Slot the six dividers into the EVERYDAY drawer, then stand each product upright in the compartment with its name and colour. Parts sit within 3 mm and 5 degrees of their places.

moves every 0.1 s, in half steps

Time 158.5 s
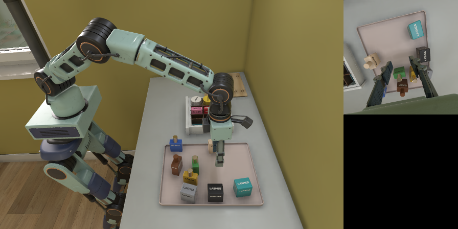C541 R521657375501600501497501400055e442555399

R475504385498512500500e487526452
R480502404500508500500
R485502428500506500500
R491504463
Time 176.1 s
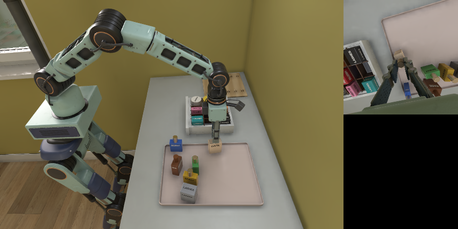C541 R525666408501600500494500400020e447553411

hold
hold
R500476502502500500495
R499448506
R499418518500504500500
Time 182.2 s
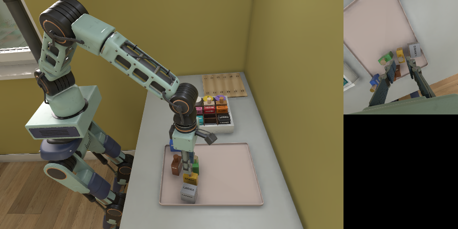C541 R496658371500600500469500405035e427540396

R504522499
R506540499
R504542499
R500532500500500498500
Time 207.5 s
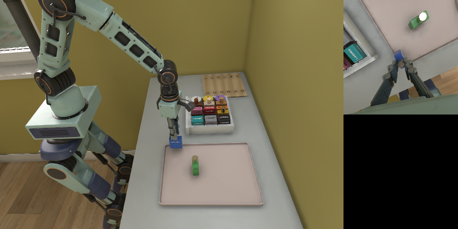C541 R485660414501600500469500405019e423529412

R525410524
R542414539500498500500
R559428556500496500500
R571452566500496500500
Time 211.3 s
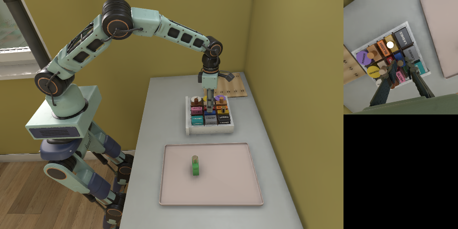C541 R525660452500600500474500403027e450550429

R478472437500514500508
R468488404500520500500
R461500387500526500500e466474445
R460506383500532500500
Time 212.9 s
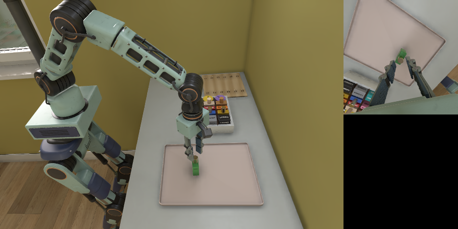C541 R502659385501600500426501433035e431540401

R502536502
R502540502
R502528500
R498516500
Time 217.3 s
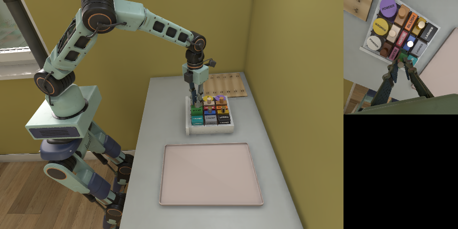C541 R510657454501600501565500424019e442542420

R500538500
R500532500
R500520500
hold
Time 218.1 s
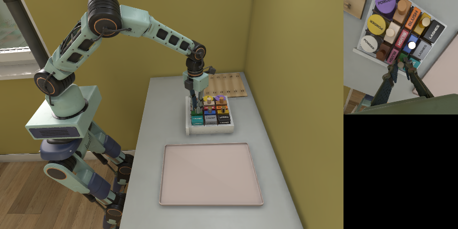C541 R510664454501600501565500424019e444546420

R500506500498500498507
hold
hold
R500496498
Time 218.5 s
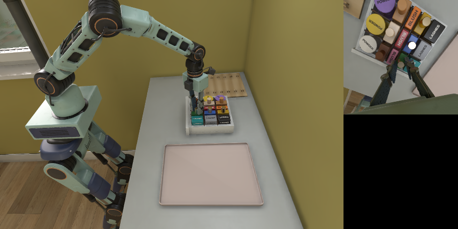C541 R510665454501600500565499424026e445546421

R500474498
R500446500e480480491
R502414502
R505394503
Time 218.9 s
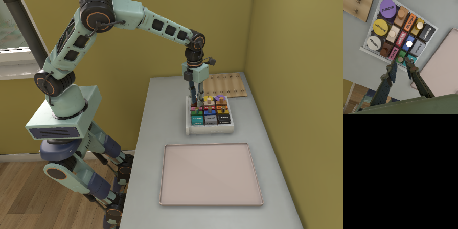C541 R511651454502600500565499424026e440541420

R512386508
R523392514500500502540
R540420521500500502540
R554450531500500502540
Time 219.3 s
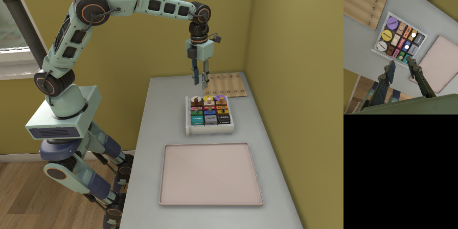C541 R517630457501600500564499424044e437537423

R557480532500500500540
R550500527500500500540
R530504517500500500540
R511502506500500500540
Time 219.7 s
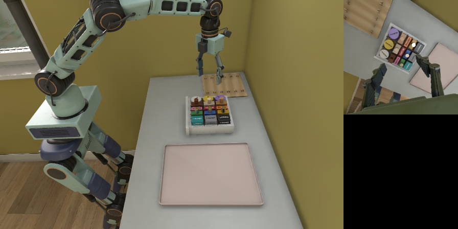C541 R526629462500600500565500424100e445544428

R500500500500500498532
hold
hold
hold
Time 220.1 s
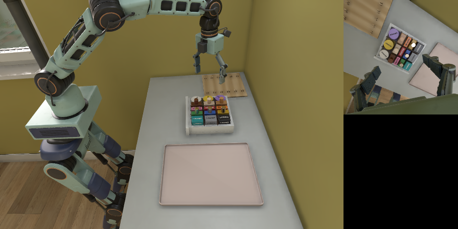C541 R525629462501600500565499424125e445544428

hold
hold
hold
hold
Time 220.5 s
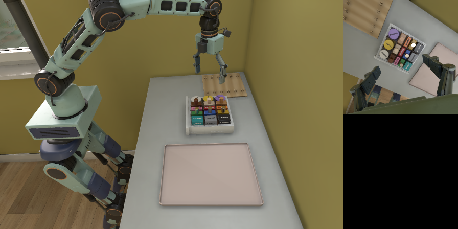C541 R525629462501600500565499424125e445544428

hold
hold
hold
hold
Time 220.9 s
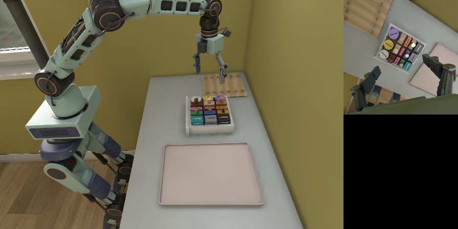C541 R525629462501600500565499424125e445544428

done
